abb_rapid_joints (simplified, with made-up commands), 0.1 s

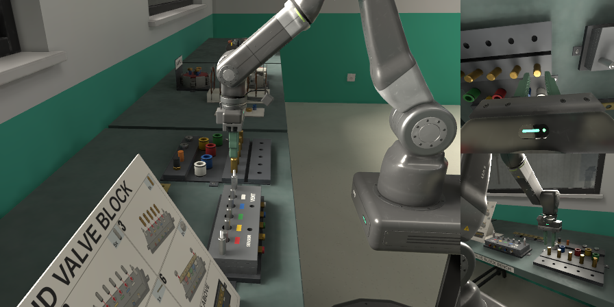R joints 2 34 97 0 49 -1, 499 -81 902, 0 0 -100, 1 100 0, 31. Torso joints 432. Base. Camera 413 902 1316, 9 -91 -40, -100 -9 -1
MoveAbsJ [2.0,33.9,96.6,0.0,49.2,-1.5], v10, fine, tool0;
g_MoveTo 30.6;
Set_torso [432.4];
Set_base [0.0,0.0,0.0];

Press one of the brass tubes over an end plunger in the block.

MoveAbsJ [1.9,33.9,96.5,0.0,49.3,-1.4], v10, fine, tool0;
